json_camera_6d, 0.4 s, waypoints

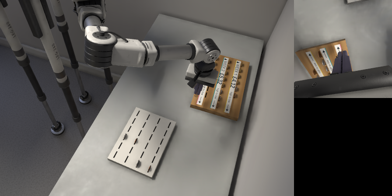R 203 -28 1109, -1 58 81, -93 -30 21, 1. Base. Camera 978, 0 -59 -81
{"arm": {"position": [0.203, -0.028, 1.109], "rotation": [-0.363, 0.757, -0.544, -0.932, -0.298, 0.206], "gripper": 0.001}, "base": [0.000, 0.000, 0.000]}

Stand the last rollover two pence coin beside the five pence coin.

{"arm": {"position": [0.260, -0.067, 1.162], "rotation": [-0.352, 0.760, -0.546, -0.936, -0.288, 0.202], "gripper": 0.000}, "base": [0.000, 0.000, 0.000]}
